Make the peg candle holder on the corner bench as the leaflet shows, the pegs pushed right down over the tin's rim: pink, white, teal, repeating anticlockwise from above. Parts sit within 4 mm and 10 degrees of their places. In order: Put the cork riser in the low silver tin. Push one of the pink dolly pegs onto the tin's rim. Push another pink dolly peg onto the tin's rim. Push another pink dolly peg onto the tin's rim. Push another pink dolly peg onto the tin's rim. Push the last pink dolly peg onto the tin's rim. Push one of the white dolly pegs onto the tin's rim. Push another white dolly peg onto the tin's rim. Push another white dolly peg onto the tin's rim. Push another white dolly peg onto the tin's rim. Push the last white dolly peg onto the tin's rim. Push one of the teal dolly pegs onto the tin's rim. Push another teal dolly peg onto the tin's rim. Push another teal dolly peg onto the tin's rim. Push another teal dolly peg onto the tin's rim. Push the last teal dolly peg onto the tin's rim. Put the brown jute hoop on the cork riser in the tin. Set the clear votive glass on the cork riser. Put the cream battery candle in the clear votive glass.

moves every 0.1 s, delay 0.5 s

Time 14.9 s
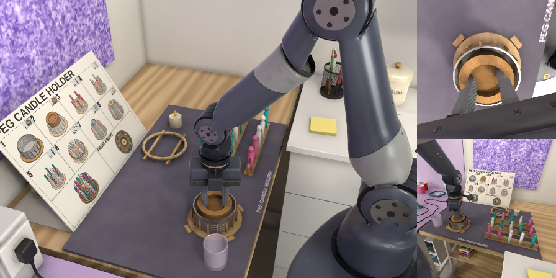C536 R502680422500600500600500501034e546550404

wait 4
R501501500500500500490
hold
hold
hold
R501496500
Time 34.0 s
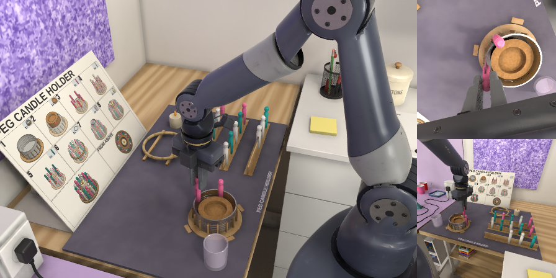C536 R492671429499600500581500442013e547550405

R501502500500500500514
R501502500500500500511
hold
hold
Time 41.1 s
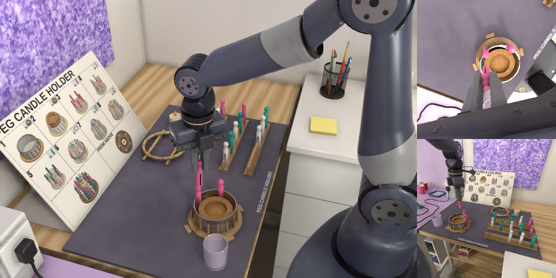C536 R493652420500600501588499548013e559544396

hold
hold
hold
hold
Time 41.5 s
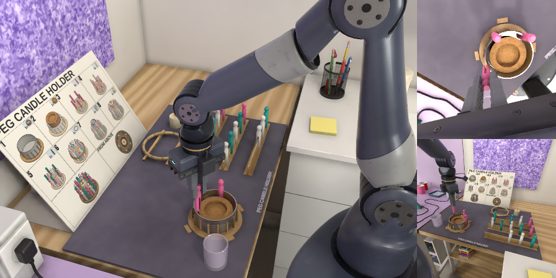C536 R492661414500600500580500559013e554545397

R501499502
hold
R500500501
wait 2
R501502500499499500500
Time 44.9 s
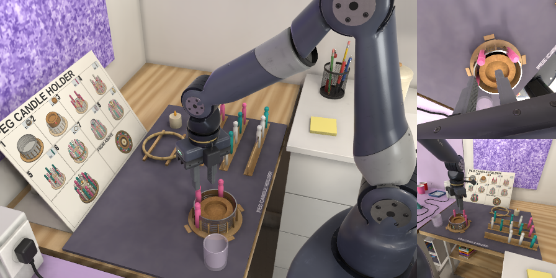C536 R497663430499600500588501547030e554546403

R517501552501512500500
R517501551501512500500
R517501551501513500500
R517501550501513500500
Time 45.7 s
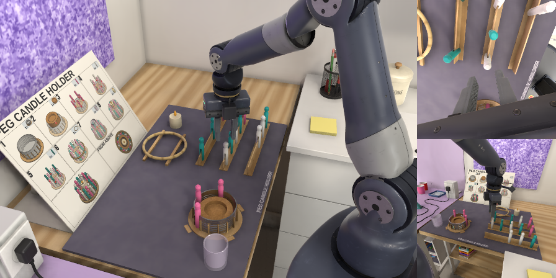C536 R511663475499600499599501512030e555552424

R516502549500513500500
R516502548500512500500
R514501540501510500500
R510501528501507500500
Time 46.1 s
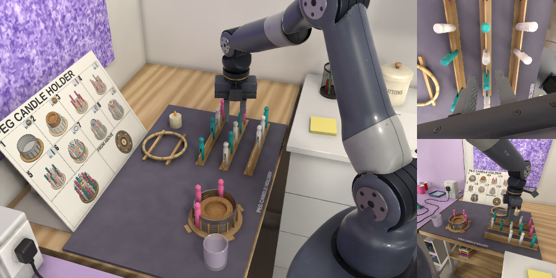C536 R518665501500600499599500489030e556560437

R506500516501504500500
hold
hold
hold
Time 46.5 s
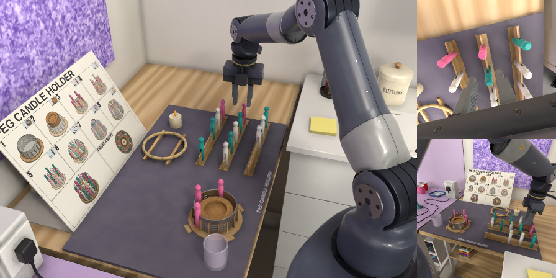C536 R524666520500600499596500473030e557569449

hold
hold
R500499498
hold
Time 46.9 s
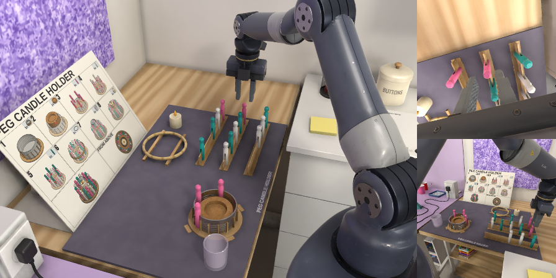C536 R525666522500600500596500471030e557572452

hold
hold
R501507499500501500500
R501515499
R501520499
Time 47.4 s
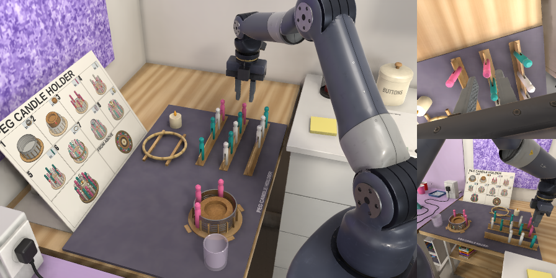C536 R525666522500600500596500471030e557571451

R501520499
R501514499
R501505500
hold
hold
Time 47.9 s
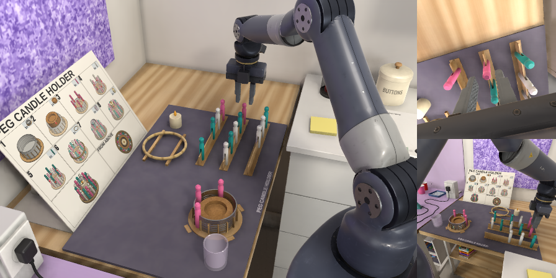C536 R525671522500600500595500470030e556573453

R501499499500500500480
hold
hold
R500500499
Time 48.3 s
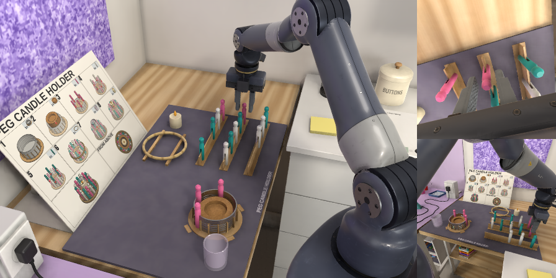C536 R525675522500600500595500470030e556575454

hold
hold
R500498499500500500497
R501492499500500500497
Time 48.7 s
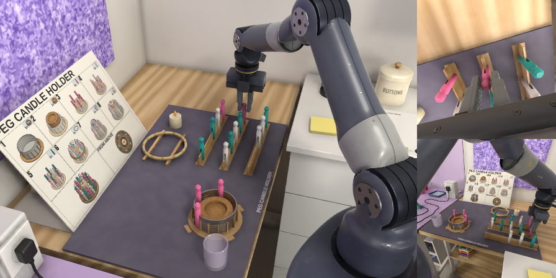C536 R525675522500600500595500470014e556575454

R501482499500500501506
R501469500500502501500
R501458498500504500500
R500453492500507500500
R498456484500510500500
R495472469500511500500
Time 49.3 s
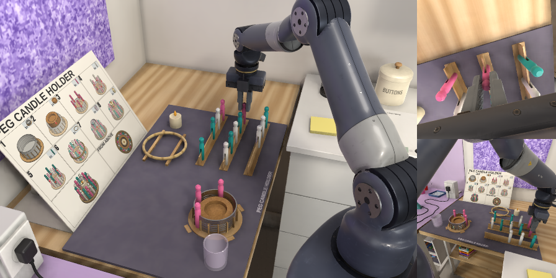C536 R525673522500600500595500470013e557573453

R492490454500510500500
R490498447500510500500
R491499447499510500500
R491500447499510500500
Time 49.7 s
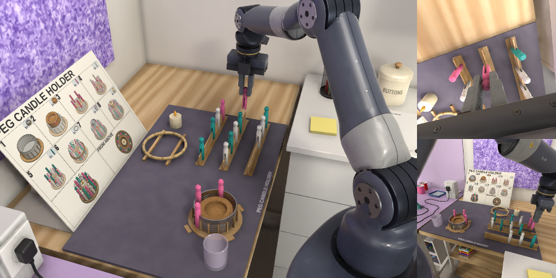C536 R525656520499600500593501462013e559565446

R491500447500510500500
R491500447500510500500
R491500447499510500500
R491499448499510500500
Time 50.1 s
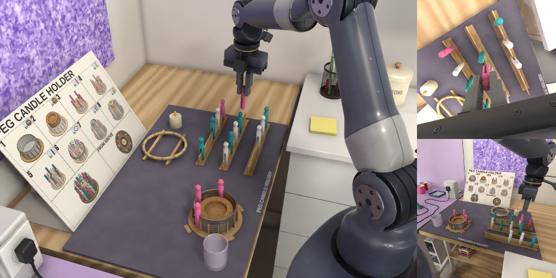C536 R521651501499600501585501448013e560554431

R491499448499510500500
R491500447499511500500
R491500448500511501500
R491500448500511501500
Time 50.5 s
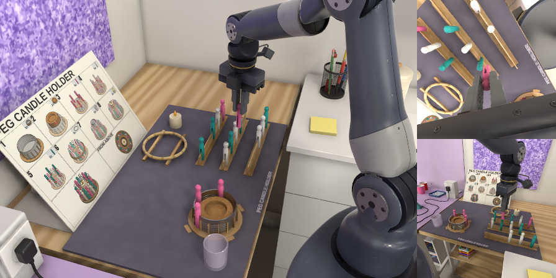C536 R518651478500600501577501436013e562547417

R491499448499511500500
R491500449499511500500
R491500448499511500500
R491500448499510501500
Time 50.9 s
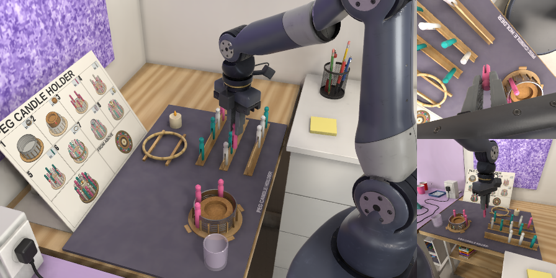C536 R514651455500600501565500424013e566543405

R491501451499510501500
R492511459499511500500
R494521471499511500500
R496524486499508500500
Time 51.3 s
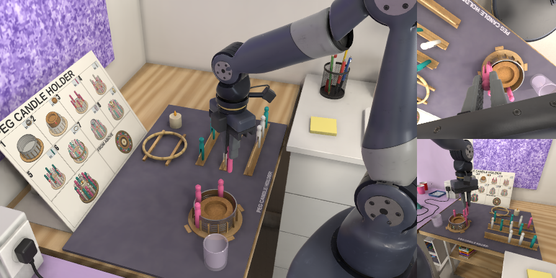C536 R510651432500600501552501414013e570541396

R499519496499505500500
R500511500
hold
hold
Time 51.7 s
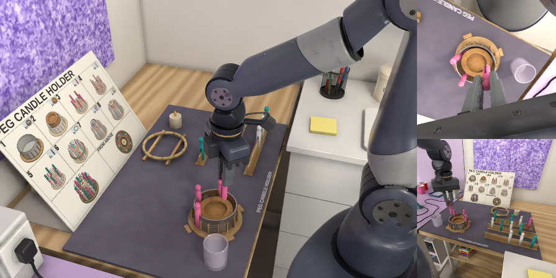C536 R506656411500600501536501407013e569541393

hold
hold
hold
R501500501
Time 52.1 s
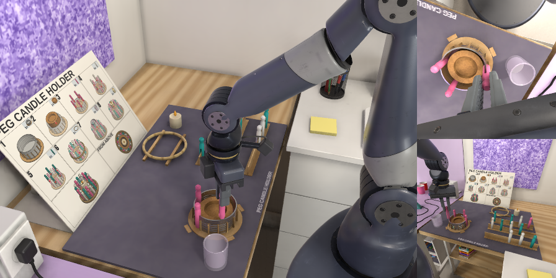C536 R506661410500600500531500405013e565542394

R501500502
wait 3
R502502500500499501500
R503505499
R503507500500499501500
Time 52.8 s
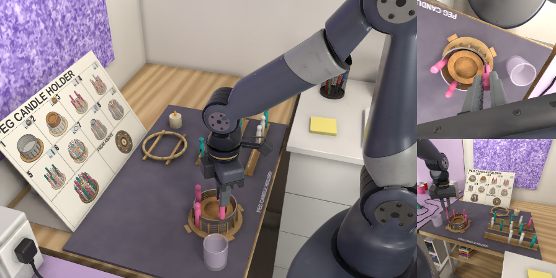C536 R506661410500600500531500405013e565542394

R501508500
R501512500
R501516500
R501520500
R500521500
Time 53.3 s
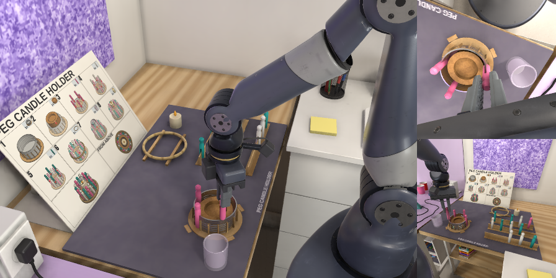C536 R507663410499600500532500405013e564542394

R500517501
R501510501
R501504500
hold
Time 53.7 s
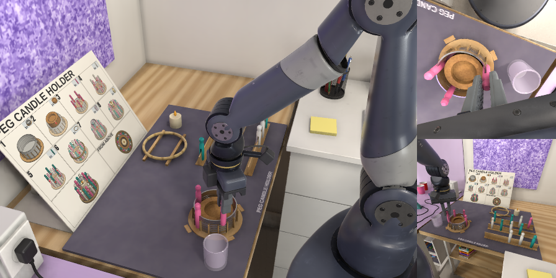C536 R507669410499600500533500406013e558544396

hold
R501504500500500500515
R501504500500500500511
hold
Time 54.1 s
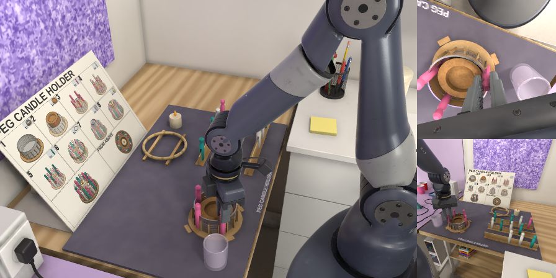C536 R507674410498600500533500406013e554545397

hold
R501494501
R501486501
R501477505500498500500
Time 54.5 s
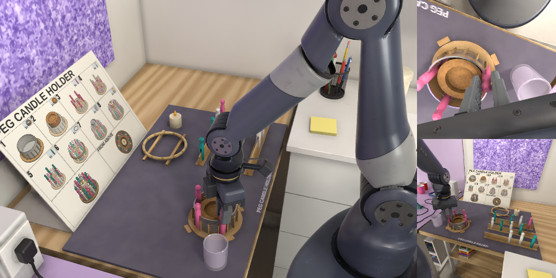C536 R507675410499600500533500406026e554546397

R502470514500494500500
R502474528500491500506
R502487543501489500500
R501497553501488500500
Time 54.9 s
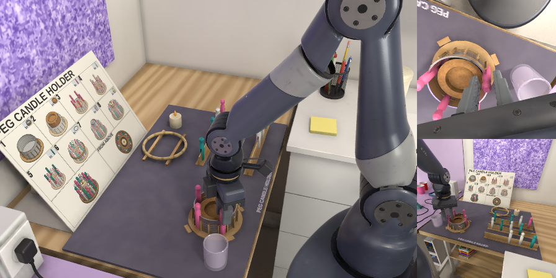C536 R507673410499600500533500406024e556545397

R502500555500489499500
R502500556500489499500
R502500556501488500500
R502500555501488500500
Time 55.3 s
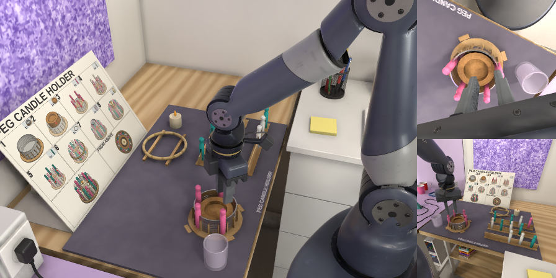C536 R507663425498600500546501411030e563543398

R502500556501488499500
R502500556501488500500
R502500555501488500500
R503501555501488500500
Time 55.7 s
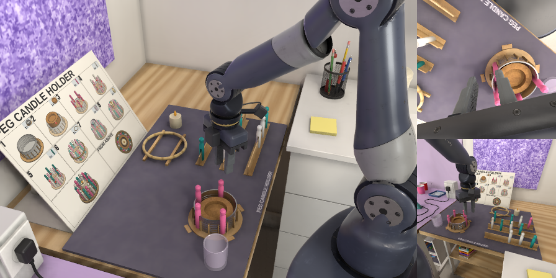C536 R507663446499600500559500419030e558546408

R502502556501487500500
R502502555501487500500
R502502555501488500500
R502502554501488500500
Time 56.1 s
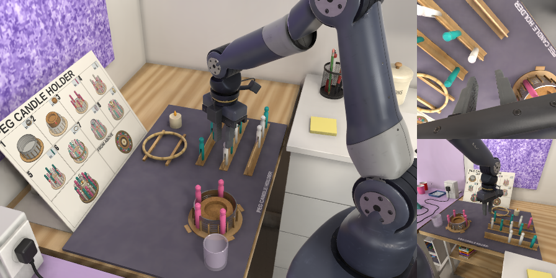C536 R508663473499600500574501433030e554552421

R502502554501487500500
R502501554501487500500
R502501553501488500500
R502501545501490500500
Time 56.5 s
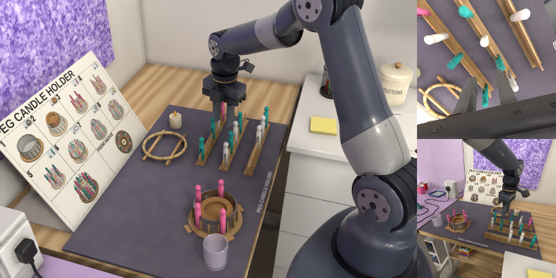C536 R508664494499600500584501446030e551560435

R501501532501493500500
R501500518501496500500
hold
R500499501
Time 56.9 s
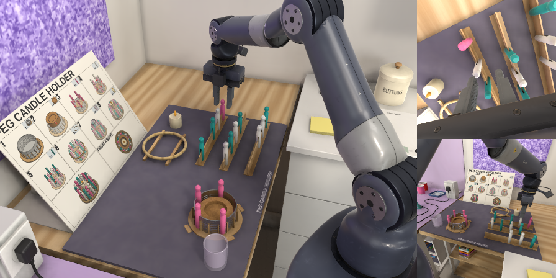C536 R508665518499600500593501463030e549574450

R500499499
hold
R500503499
R500511499499500500500
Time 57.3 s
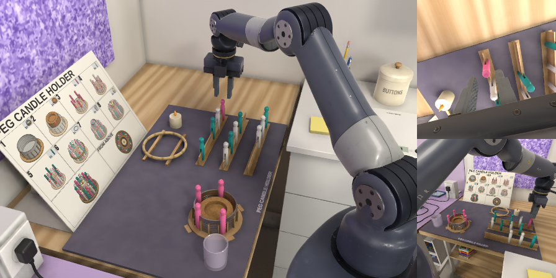C536 R509666527500600500595501470030e548581456

R500518498
R501521498
R501517499
R501509500
R500503500
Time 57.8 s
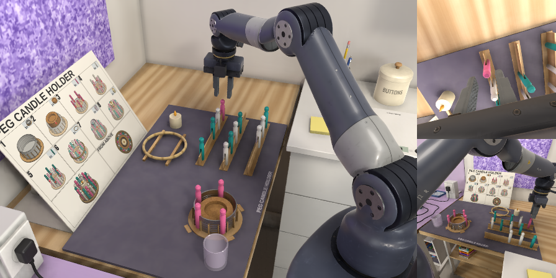C536 R508668527500600500595501470030e548582456

R500500499
hold
hold
R501499499500500500480
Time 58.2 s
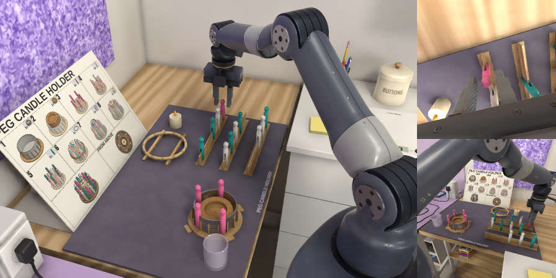C536 R508675527500600500595500470030e547585458

hold
hold
hold
hold
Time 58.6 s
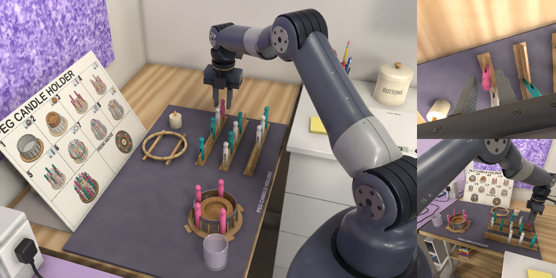C536 R508676527500600500595500470030e547585458

hold
R501495500500500500497
R501487500500500500497
R500474499500499500506
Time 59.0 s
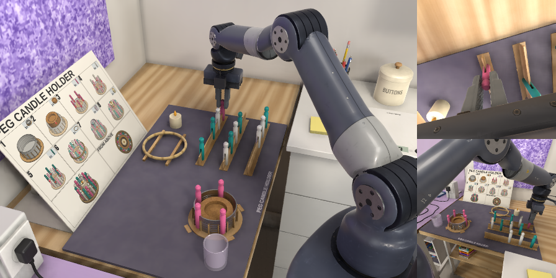C536 R508676527500600500595500470013e547585458

R500462499
R501454495500498500500
R502453487500497500500
R502464474500496500500
R503483458500496500500
R503496448500496500500
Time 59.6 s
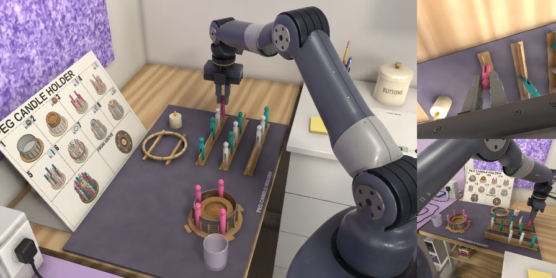C536 R508668527500600500596500471013e548582456

R503499445500496500500
R504500445499497500500
R504500444499497500500
R504499444499496500500
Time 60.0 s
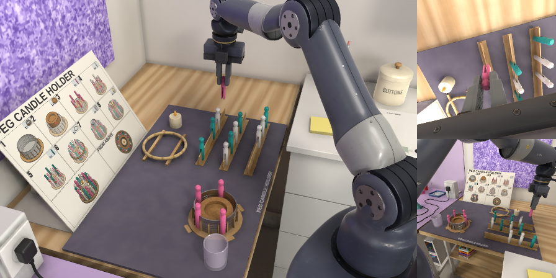C536 R509651519500600500597500475013e551568445

R503499445500496500500
R503500445500497500500
R504500445499497500500
R504500446499496500500
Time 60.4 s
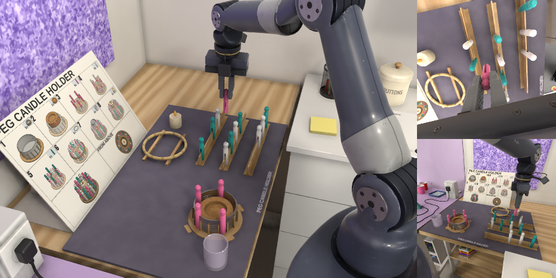C536 R511651492499600500598501481013e556555429

R503500446499496500500
R503500446499496500500
R504500446499496500500
R503500446500496500500
